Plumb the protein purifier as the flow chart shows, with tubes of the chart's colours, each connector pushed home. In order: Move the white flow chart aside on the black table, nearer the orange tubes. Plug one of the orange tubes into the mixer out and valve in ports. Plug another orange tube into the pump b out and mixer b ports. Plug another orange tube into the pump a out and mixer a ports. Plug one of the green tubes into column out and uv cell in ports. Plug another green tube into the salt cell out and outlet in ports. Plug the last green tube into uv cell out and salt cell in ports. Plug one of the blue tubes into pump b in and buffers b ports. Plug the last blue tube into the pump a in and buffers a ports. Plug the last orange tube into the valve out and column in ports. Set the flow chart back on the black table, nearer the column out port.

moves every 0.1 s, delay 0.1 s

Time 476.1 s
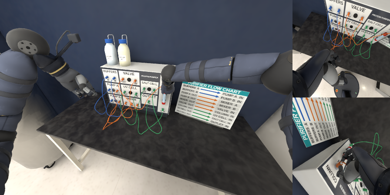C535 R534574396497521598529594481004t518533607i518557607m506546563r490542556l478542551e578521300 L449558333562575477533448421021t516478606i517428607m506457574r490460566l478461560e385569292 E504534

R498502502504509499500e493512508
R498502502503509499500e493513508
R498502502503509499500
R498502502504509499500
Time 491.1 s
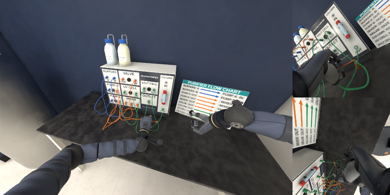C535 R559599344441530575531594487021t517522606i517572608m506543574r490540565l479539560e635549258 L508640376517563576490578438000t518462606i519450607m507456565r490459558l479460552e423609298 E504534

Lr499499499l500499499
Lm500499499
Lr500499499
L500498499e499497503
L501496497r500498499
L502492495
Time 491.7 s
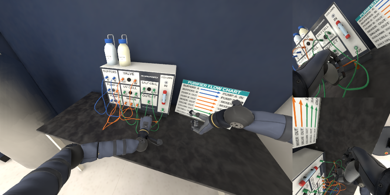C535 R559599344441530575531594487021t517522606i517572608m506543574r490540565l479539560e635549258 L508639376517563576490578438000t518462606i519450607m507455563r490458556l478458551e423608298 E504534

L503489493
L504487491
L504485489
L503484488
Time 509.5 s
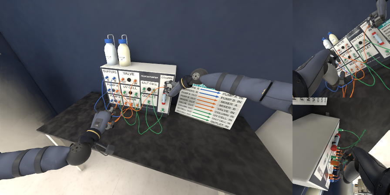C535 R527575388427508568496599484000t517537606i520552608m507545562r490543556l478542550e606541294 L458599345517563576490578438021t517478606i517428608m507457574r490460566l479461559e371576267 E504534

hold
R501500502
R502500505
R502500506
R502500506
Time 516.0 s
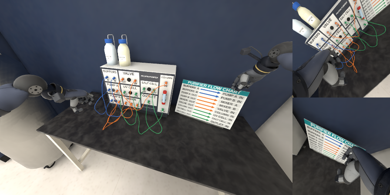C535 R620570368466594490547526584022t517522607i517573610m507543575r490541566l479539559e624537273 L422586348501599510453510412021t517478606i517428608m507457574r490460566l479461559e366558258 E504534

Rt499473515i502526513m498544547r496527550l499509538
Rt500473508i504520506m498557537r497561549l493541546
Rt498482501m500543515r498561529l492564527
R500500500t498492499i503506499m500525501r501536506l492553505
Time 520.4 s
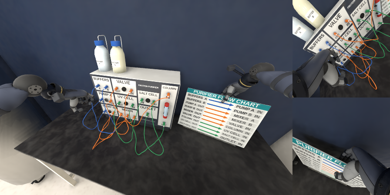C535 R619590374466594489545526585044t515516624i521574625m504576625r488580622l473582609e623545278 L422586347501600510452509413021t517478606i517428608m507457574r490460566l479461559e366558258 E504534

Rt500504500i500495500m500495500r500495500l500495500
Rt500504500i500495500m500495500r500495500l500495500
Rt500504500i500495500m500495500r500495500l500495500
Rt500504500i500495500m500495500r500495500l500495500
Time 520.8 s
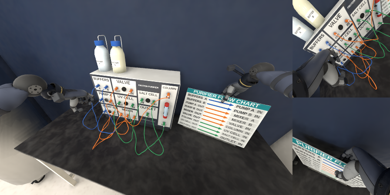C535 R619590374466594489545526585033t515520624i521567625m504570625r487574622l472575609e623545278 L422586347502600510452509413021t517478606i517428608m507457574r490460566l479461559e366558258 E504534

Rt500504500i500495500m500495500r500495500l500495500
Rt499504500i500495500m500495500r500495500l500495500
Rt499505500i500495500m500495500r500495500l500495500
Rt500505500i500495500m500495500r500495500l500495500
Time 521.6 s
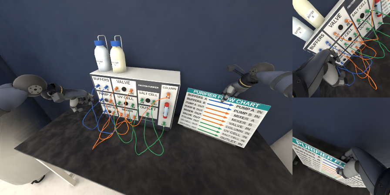C535 R619590374466594489545526585011t515531624i521556626m504557625r487561622l472562609e623545278 L422586347501600510452509413021t517478606i517428608m507457574r490460566l479461559e366558258 E504534

R500500499t500505500i500500499m500495500r500494500l500495500
Rt500505500m500497500r500494500l500495500
Rt500505500m500500499r500495500l501495500
Rt500505500m500501499
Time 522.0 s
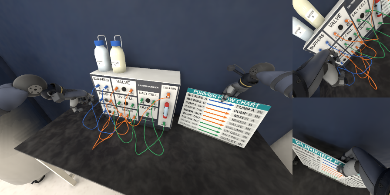C535 R619590374466594489545526585003t515537625i521555625m504554626r487554622l472556609e623545278 L422586347501600510452509413021t517478606i517428608m507457574r490460566l479461559e366558257 E504534

Rt500504499i500498500m500497499l500495500
Rt501511495i499494498m500494498r501496498
Rt502519492i499490496m500492497r501494497l501498499
R499499497501500500500t502521491i499490496l501498499
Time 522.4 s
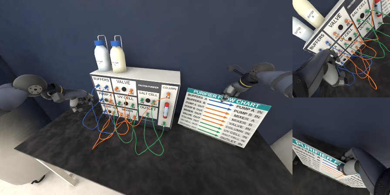C535 R619590374467594489545526585000t515538624i521553625m504553625r487553622l472552610e623545278 L422586347501600510452509413021t517478606i517428608m507457574r490460566l479461559e366558257 E504534

R497498495502500499500t502521491r501496498l501498499
R496497492503501498500i500492497l501499500
R495496489504501498500
R493495486505501497500l501498499
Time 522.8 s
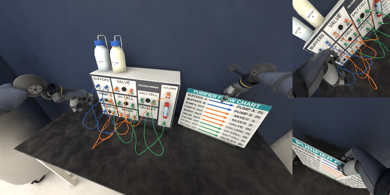C535 R617589372468595492545522586000t515539624i521553625m504553625r488553622l472552610e627545273 L422586347501600510452509413021t517478606i517428608m507457574r490460566l479461559e366558257 E504534

R491494484506500497500
R491491482507500497500
R491488483507501497500
R494483485504500498500
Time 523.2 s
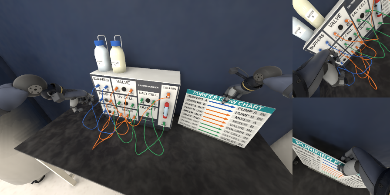C535 R614587365473596501546512588000t515539624i522553625m504553625r488553622l472552609e632546262 L422586347501600510452509413021t517478606i517428608m507457574r490460566l479461559e366558257 E504534

R496479486502499499500
R497479483501498500500t502519492i498489495r500498499
R498483481500497500500e505497484
R499489479500496500500e505499485
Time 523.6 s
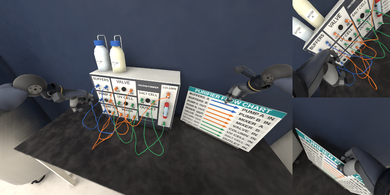C535 R613581359474596504545509589000t516540624i520555626m504553625r488550621l473550608e634545256 L422586347501600510452509413021t517478606i517428608m507457574r490460566l479461559e366558257 E504534

R499494479500496500500t501519492i500487494m501494497r500501500l500501500e506503483
R499496481500497500500
R499496483500497500500
R498496486
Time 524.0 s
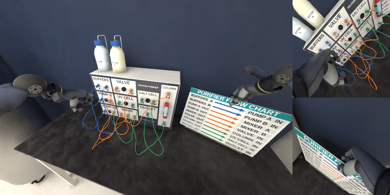C535 R612580351474597502540508591000t516540624i521555625m504553625r488551621l473551608e637547249 L422586347501600510452509413021t517478606i517428608m507457574r490460566l479461559e365558257 E504534

R498497488500498500500i499488495r500498499
R499497491
R500497493
R499496496
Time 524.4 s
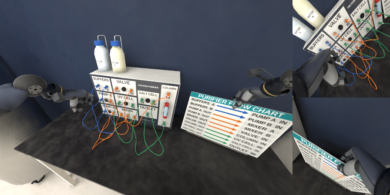C535 R612580346474597502538508592000t516540624i520554625m504553625r488551621l473551608e638548246 L422586347501600510452509413021t517478606i517428608m507457574r490460566l479461559e366558257 E504534

hold
hold
hold
Rt500519492
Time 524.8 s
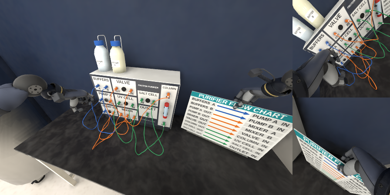C535 R612580346474597502538509592000t516540624i520555625m504553625r488551620l473551608e638548246 L422586347501600510452509413021t517478606i517428608m507457574r490460566l479461559e366558257 E504534

hold
R499496498
hold
hold
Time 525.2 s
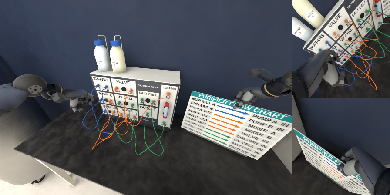C535 R612580346474597502538509592000t515540624i520555625m504553625r488551620l473551608e638549246 L422586347501600510452509413021t517478606i517428608m507457574r490460566l479461559e365558257 E504534

hold
B496500500
B485500500
R499496497 B470500500
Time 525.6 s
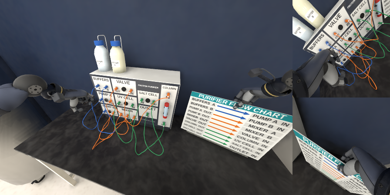C535 R612580345474597501538509592000t515540624i520555625m504553625r488551620l473551608e638548244 L422586347501600509452509413021t517478606i517428608m507457574r490460566l479461559e365558255 E504534

B457500500
B448500500
B443500500
B444500500
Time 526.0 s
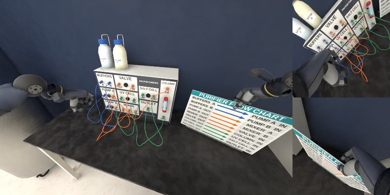C535 R612580346474597502538509592000t515540624i520555625m504553626r488551621l473551608e638549243 L422586347501600510452509413021t517478606i517428608m507457574r490460566l479461559e365558254 E504534

B451500500
B462500500
B477500500
B491500500
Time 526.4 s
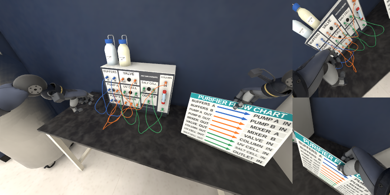C535 R612579346474597502538508592000t515540624i520555625m504552625r488551620l473551608e638549246 L422585348501599510452510413021t517478606i517428608m507457574r490460566l479461559e366558258 E504534

hold
Rt500518493
hold
hold
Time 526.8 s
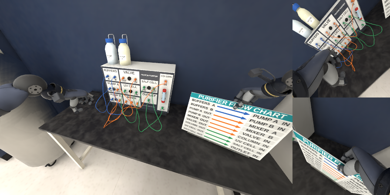C535 R612580345474597501538509592000t515539624i520554625m504553625r488551620l473551608e638548245 L422586347501600509452509413021t517478606i517428608m507457574r490460566l479461559e365558256 E504534

R498495493
R498496491500499500500
R497497489500498500500
R496497486500497500500
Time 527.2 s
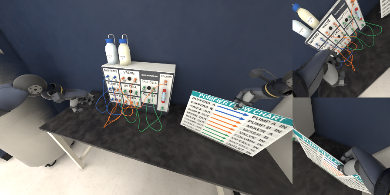C535 R612580343474597501537509592000t514539624i520554625m504553625r488551620l473551608e638550244 L422586347501600510452509413021t517478606i517428608m507457574r490460566l479461559e366558257 E504534

R493496482500496500500
R490495479500496500500
R485496477500495500500
R481497477500494501500
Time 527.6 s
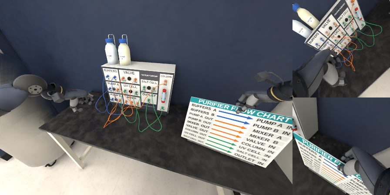C535 R608580336474597500532508594000t514539624i520554625m504553625r488551620l473551608e639552238 L422586347501600510452509413021t517478606i517428608m507457574r490460566l479461559e365558257 E504534

R476497477500493501500
R471496477500492501500
R467496480500492501500
R464497483500492501500
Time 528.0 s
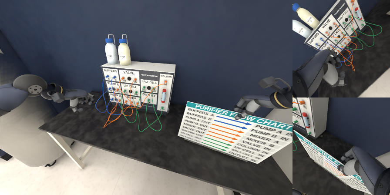C535 R598580326473596498522508597000t514539624i520554625m504553625r488551620l473551608e640555234 L422586347501600510452509413021t517478606i517428608m507457574r490460566l479461559e365558257 E504534

R462497487500493500500
R462497491500493500500
R461497494500494501500t502519492i500489496l500501500
R460497497499494501500e498486518
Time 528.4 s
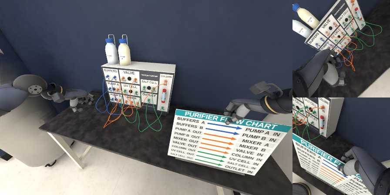C535 R582580321473596495511508599000t514539624i520554625m504553625r487551621l473551609e640552238 L422586347501600510452509413021t517478606i517428608m507457574r490460566l479461559e366558257 E504534

R460497499499495500500
R461496501500495500500
R460497502500496500500
R461497504500497500500
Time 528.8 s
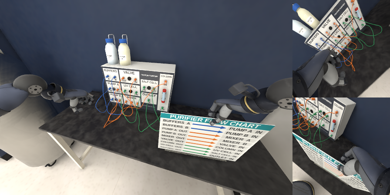C535 R565580321474596492504509600000t514539624i521554625m504553625r487551621l473552608e637545249 L422586347501600510452509413021t517478606i517428608m507457574r490460566l479461559e366558257 E504534

R462498506500497500500e488482531
R464498507500497500500e486482530
R466498509501498500500e484484530
R469500510e483487529
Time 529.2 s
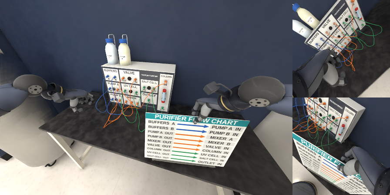C535 R549580323474596491499509600000t514540624i521554625m504553625r487551621l473552608e630538263 L422586347501600510452509413021t517478606i517428608m507457574r490460566l479461559e366558257 E504534

R471501510500499501500e482489527
R473501510e482491525
R477501510e483492522
R480500510e484493519
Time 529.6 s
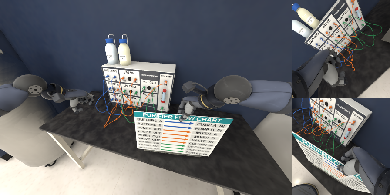C535 R536582328474596491498509600000t514539624i521554625m504553625r487551621l473552608e623534274 L422586347501600510452509413021t517478606i517428608m507457574r490460566l479461559e366558257 E504534

R484499509e486494515
R487499508t503519492m500494497r501498499l499501500
R491499508
R494499507
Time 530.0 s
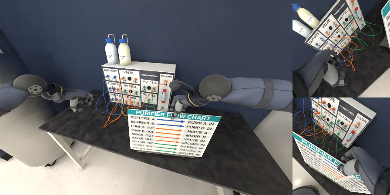C535 R530583332474596491498509600000t515540624i521554625m504553625r488551621l473553608e617533280 L422586347501600510452509413021t517478606i517428608m507457574r490460566l479461559e366558257 E504534

R496498506
R497497505
R498497503
R499497502
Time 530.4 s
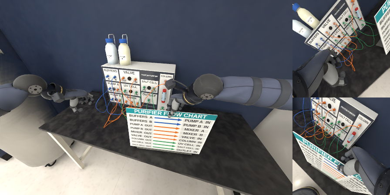C535 R528583335474596491498509600000t515540624i521554626m504553625r488551621l472553609e616533282 L422586347501600510452509413021t517478606i517428608m507457574r490460566l479461559e366558257 E504534

hold
hold
hold
R501498501
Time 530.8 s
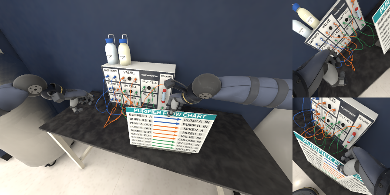C535 R527584335474596491498509600000t515540624i521554626m504553625r488551620l472553609e615533282 L422586347501600510452509413021t517478606i517428608m507457574r490460566l479461559e366558257 E504534

R501499503
R502500505499501500500
R503501508497500500500
R503502511496500500500
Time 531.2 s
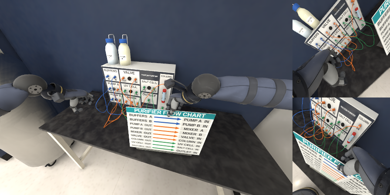C535 R528584337474596490499510599000t515540624i521555626m504553625r488551620l472553609e615534283 L422586347501600510452509413021t517478606i517428608m507457574r490460566l479461559e366558257 E504534

R503501513496500501500
R502501514496500501500
R502501515495500501500
R503502515495500501500t502518493i499488495m501494498r500498499
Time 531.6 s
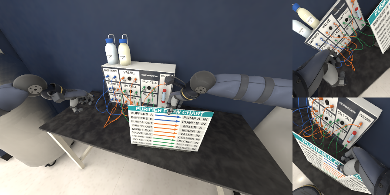C535 R529586343473595484498516599000t515540624i521554626m504553625r488551621l472553609e613535286 L422586347501600510452509413021t517478606i517428608m507457574r490460566l479461559e366558257 E504534

R503504514495500500500
R502504512496500500500
R502503510496500501500
R502503507
